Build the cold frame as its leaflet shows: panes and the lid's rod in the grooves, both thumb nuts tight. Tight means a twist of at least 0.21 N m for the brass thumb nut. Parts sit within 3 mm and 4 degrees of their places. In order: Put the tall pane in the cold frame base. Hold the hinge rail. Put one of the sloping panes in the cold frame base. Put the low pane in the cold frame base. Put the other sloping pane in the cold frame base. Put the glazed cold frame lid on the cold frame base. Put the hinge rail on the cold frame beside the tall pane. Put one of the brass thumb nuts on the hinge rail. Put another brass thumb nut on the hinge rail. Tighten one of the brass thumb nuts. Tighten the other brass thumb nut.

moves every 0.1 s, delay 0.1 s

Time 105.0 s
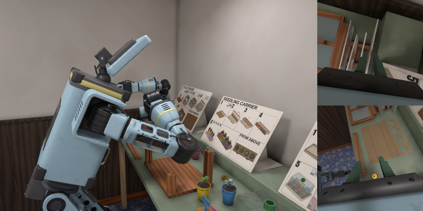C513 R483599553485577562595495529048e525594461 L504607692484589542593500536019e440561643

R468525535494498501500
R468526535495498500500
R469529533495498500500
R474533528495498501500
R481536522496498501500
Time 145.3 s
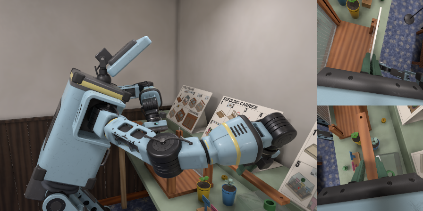C513 R572600421482586548594500535029e507570394 L502609487519586453407500463003e481555590

hold
hold
L499507500
L499516500
L500526500
L500532500
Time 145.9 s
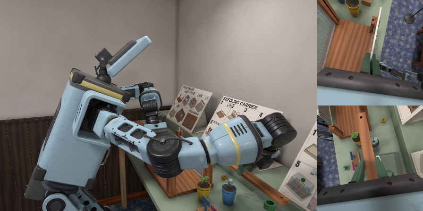C513 R572600421482586548594500535029e507570394 L501612487519586453407500463003e481558590

L500532500
L500526500
L500517500
L500510500500500500516
L500505500
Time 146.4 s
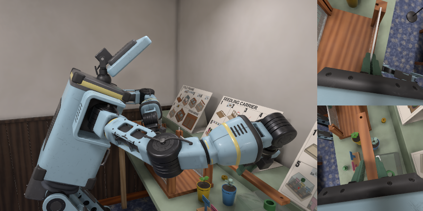C513 R572600421482586548594500535029e507570394 L502627487519586453407500463003e481567589

hold
hold
hold
hold
R497498505 L500492500
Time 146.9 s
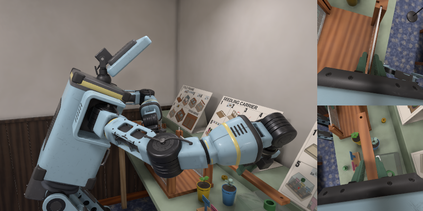C513 R572600421482586548594500535029e507570394 L502628487519586453407500463019e481568589

R494496512 L500483500e500487501
R490492522 L500471502e500479502
R486489531 L501463505500498500500
R482487537 L501466515500493501500
R481484540 L502473526500489501500
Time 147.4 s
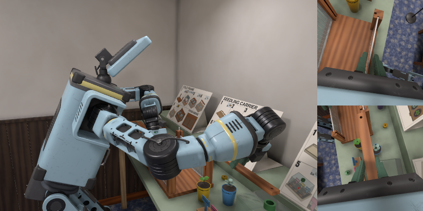C513 R568597430482586548594500535029e504570391 L502617488520586453408500462019e481560590

R480484542 L503485535499485501500
R480485543 L503493539499482501500
R482486540 L502497541500482502500
R484488535 L503498542500482502500e485493531
R487495527 L503499541500482501500
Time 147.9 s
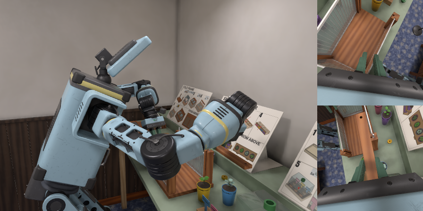C513 R556589452482586548594500535029e504570390 L502608507530586459422498437019e475555606

R491503519 L502500541500481501500
R495509510 L502500542500481501500
R499510504 L502499542500482501500
R500507501 L502498542500482502500e480496526
L502499541500482502500e480495523
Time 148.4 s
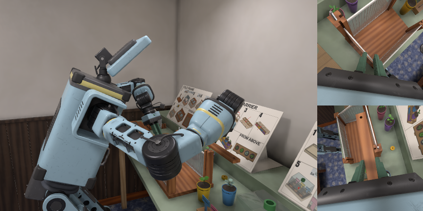C513 R552590461482586548594500535029e504570391 L503608530541586471449495414019e465554622

L502499541500482501500e479498523
L502499541500482501500e478499523
L501499542500482502500e477500522
L501499542500481502500e477499520
L501499542500481501500e477500518
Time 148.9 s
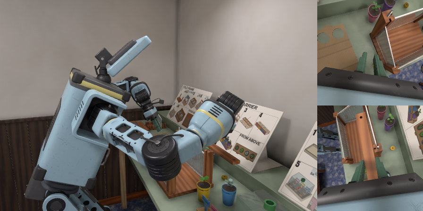C513 R552591461482586548594500535029e504571391 L503607553546588485481493402019e452553634

L502499542500482501500e476501518
L501499542500482501500e476499516
L501498542500482501500
L501498542500482502500
L500499542500481502500
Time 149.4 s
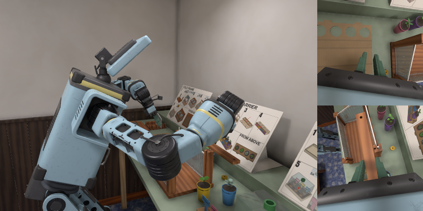C513 R552591461482586548594500535029e504570391 L503606576547588500516492402019e438552643

L501499541500482501500
L501499542500482501500e480500509
L500499542500481501500e481499508
L500499542500481501500e482499507
L500499542500482502500
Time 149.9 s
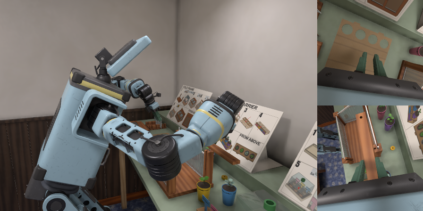C513 R552591461482586548594500535029e504571391 L502606599541590515549492413019e427553648

L500499541500482502500
L500499541500482501500
L500498542500482501500
L499498542500482501500
L499499541500481501500
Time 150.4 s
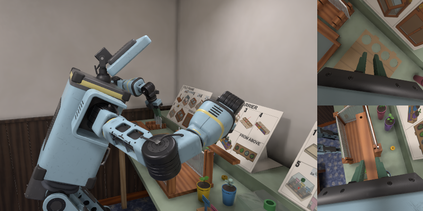C513 R552591461482586548594500535029e504570391 L501605623531591527576493435019e419554650

L500499540500482501500e496499501
L499499541500482502500e496498501
L499498541500481502500e499497500
L499498541500481501500
L499499541500482501500
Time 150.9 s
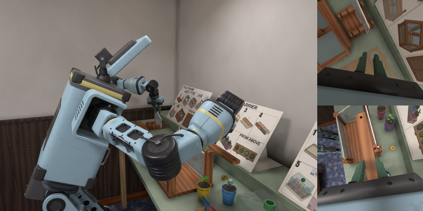C513 R552591461482586548594500535029e504570391 L500604645518592535594495466019e416554651

L499499541500482501500
L500498540500482501500
L500498540500482501500
L499498540500482501500
L499499539500482502500
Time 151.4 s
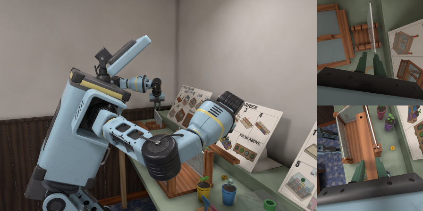C513 R552591461482586548594500535029e504570391 L499604668503593537600497500019e419555650

L499501539500482502500
L500505536501483501500
L500514528501487500500
L500522519500492500500e512506496
L500523510500496500500
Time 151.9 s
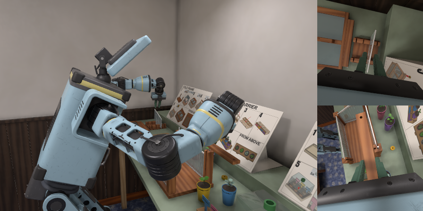C513 R552591461482586548594500535029e504570391 L497607687489593535595499531019e428556648

L500517503
L500510500501500500500
hold
hold
hold
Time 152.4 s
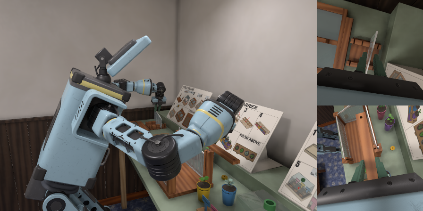C513 R552591461482586548594500535029e504571391 L497615690488593535594499535019e430559647

L500506500
L500512500
L500518500
L501521500
L501520500
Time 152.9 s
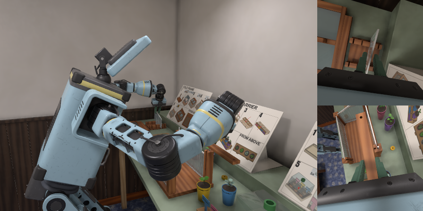C513 R552591461482586548594500535029e504571391 L497619690488593535594499535019e431561647

L501515500
L501508500
hold
hold
L500500500500500500481
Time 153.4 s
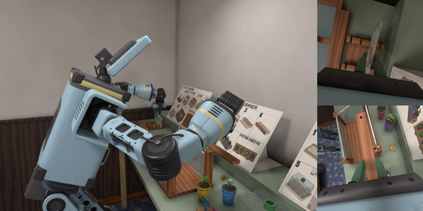C513 R552591461482586548594500535029e504571391 L498626690488593535594499535019e432564647

hold
hold
hold
hold
hold
L500493500
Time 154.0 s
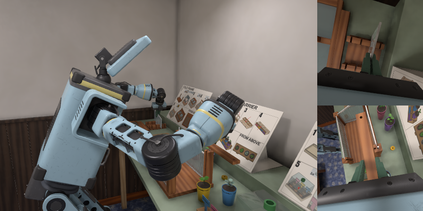C513 R552591461482586548594500535029e504571391 L498626690488593535594499535003e432564647

L500485500
L500474500
L500469500
L500472500
L500481500
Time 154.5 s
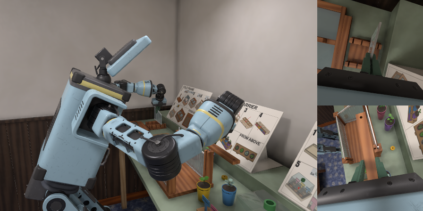C513 R552591461482586548594500535029e504571391 L498616690488593535594499535003e431560647

L500491500
hold
hold
hold
B500497500
B499493500
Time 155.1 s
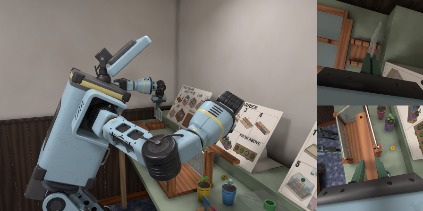C513 R552591461482586548594500535029e504571391 L498611690488593535594499535003e431558647

B499488501
B499483501
B499478501
B498474501
B498471501
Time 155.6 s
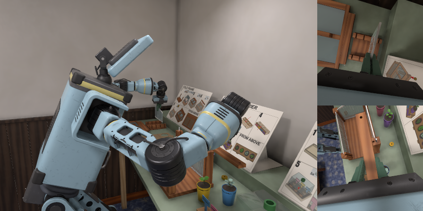C513 R555591453482586548594500535029e507571384 L500611682488593535594499535003e433558640

B498468501
B498466502
B498464502
B498464502
B497463502
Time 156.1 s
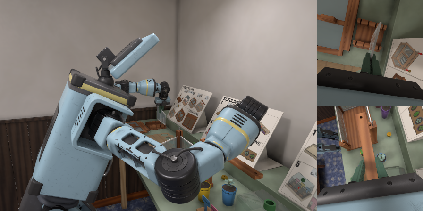C513 R561591436481586548593500536029e513571368 L505611665487593535593499536003e438558623

B497464502
B498465501
B498468501
B498471501
B498473501
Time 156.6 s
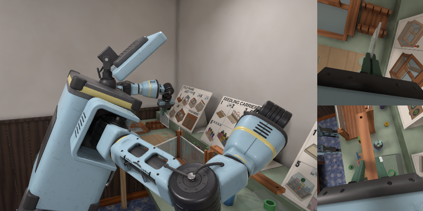C513 R568591419481586548593500536029e520571350 L510611647487593535593499536003e443558605

B499477501
B499481501
B499486501
B499491501
hold
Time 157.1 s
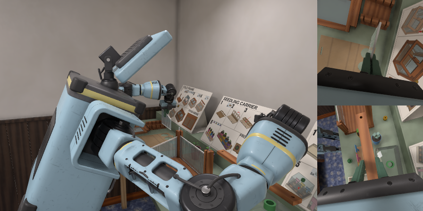C513 R572591409481586548593500537029e525571339 L513611638487593535593499536003e447558594

hold
hold
hold
hold
L500492499
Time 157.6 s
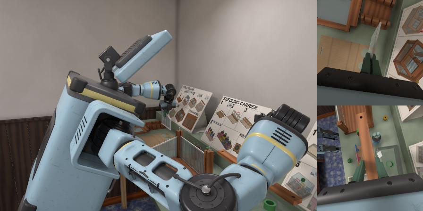C513 R571591410481586548593500537029e525571338 L513611638487593535593499537003e447558593

L500483500
L500469500
L500458500
L501452498
L502454495501501499500
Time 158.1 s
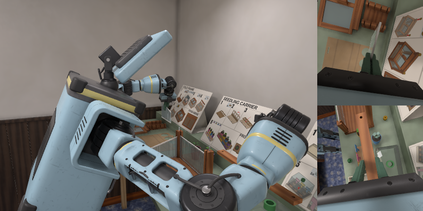C513 R571591409481586548593500537029e525571338 L513596637487593535593499537003e447553593

L506463487502504498500
L510474477503507496500
L515485465505510494500
L518493456506512492500
L520497452507513491500e491499503
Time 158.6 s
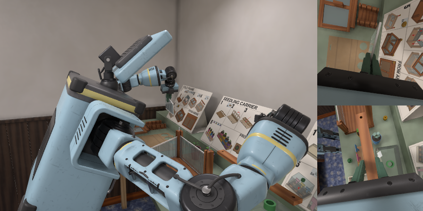C513 R571591409481586548593500537029e525571338 L519580625499591542597490524003e445546592

L521498450507514491500e495497501
L521498449506515492500e501497499
L521498449506514492500
L520497449506514492500
L518498449506514493500
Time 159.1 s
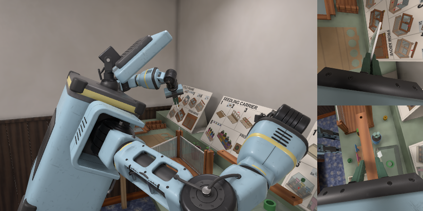C513 R571591409481586548593500537029e525571338 L531579598525582551596473496003e443545592

L516497448505514494500
L514497447505515496500e516493491
L511497447505514497500e518491489
L510497446504514498500e520493488
L508498445503514499500e522494486
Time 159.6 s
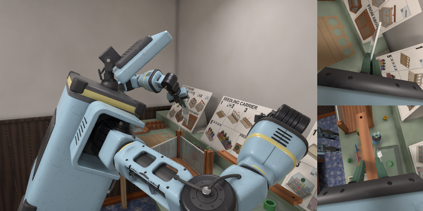C513 R571591409481586548593500537029e525571338 L540577569546574550589467468003e452543589

L506499445503514500500e523493484
L504499445502514502500e524492481
L502498444502514503500e523490480
L499499445502514505500
L497497445501514505500
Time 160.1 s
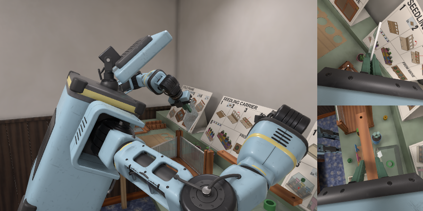C513 R571591409481586548593500537029e525571338 L543576538555573540578472444003e465539580

L495499445501513507500
L494500446501513508500
L492499445501513509500e522489468
L490499445501513510500
L490499445501513510500
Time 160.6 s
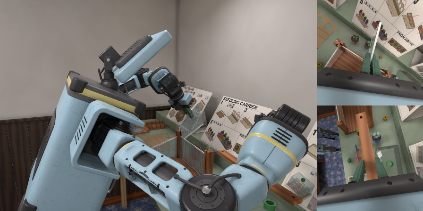C513 R572591410481586548593500537029e525571338 L541576507552581527564484425003e479534565

L490501446501512510500
L490499446501512510500
L489500446500513510500
L490504450500512509500
L491511456501510508500
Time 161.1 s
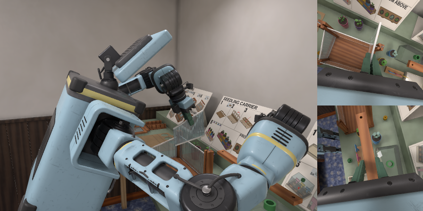C513 R571591409481586548593500537029e525570338 L536576477541590517547495412003e490532544

L493523468501508506500
L496534479500505504500
L498541490
L499541497
L499533500500501500500
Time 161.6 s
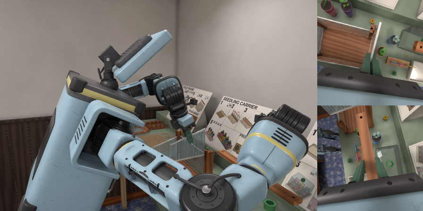C513 R571591409481586548593500537029e525570338 L534592464535593514538499408003e496539532

L500521500e502508500
L500510500e500501501
hold
hold
L500501501
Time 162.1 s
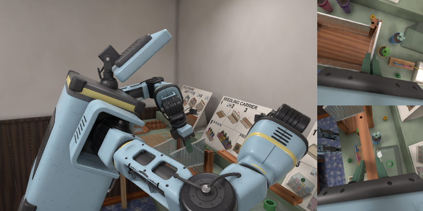C513 R571591409481586548593500537029e525570338 L534600464535593514537499407003e497543532

hold
hold
L500500500
L502502500499500501500
L503503501
L504502502
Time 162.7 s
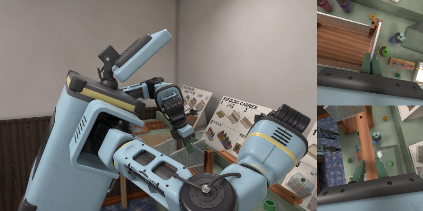C513 R571591409481586548593500537029e525570338 L534601465534593513537499407003e497544533

L505501502
L505501501
L505501501
L504501502
L503502502
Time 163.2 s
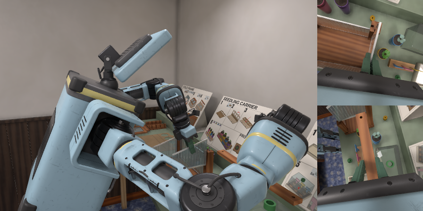C513 R571591409481586548593500537029e525570338 L537601466534593513537499407003e497545533

L503503501
L502504500
L500505500
L500505500
L500505500
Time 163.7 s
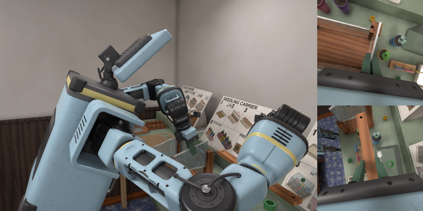C513 R571591409481586548593500537029e525570338 L538604466534593513537499407003e498546533

hold
L500501500
hold
hold
L500507500
L500516500
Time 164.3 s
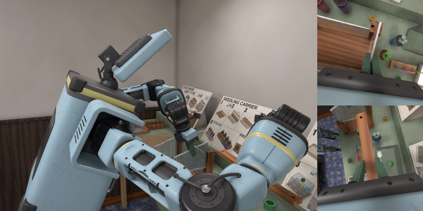C513 R571591409481586548593500537029e525570338 L538605466535593513537499407003e498547533

L499526500
L499532499
L500531499
L500526500
L500518500
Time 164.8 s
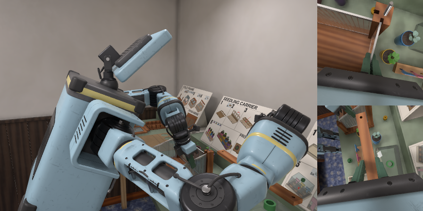C513 R571591409481586548593500537029e525570338 L538620466534593513537499407003e499554533

L500510500500500500516
L500504500
hold
L500500500
hold
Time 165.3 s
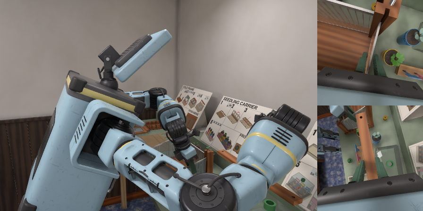C513 R571591409481586548593500537029e525570338 L538624466534593513537499407019e499557532

hold
L500492500
L500483500
L500471502
L498463506
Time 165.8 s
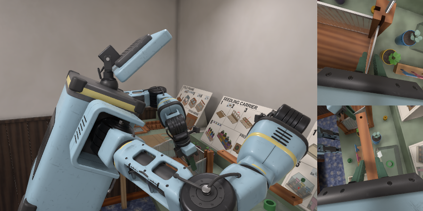C513 R571591409481586548593500537029e525570338 L538619466534593513537499407019e499555533

L495464515499500501500
L492471526498500503521e490483530
L488481538497500504500e486489540
L485488546497500504500e481496549
L484492550497500505500e477500550
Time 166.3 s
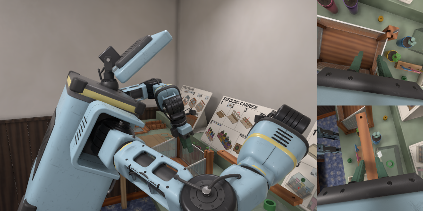C513 R571591409481586548593500537029e525571338 L533603479531595509537497407040e494547546

L484494551497500505500e472501551
L484495551497500505500
L484494549497500505500
L484494550497500506500
L484494551497500506500
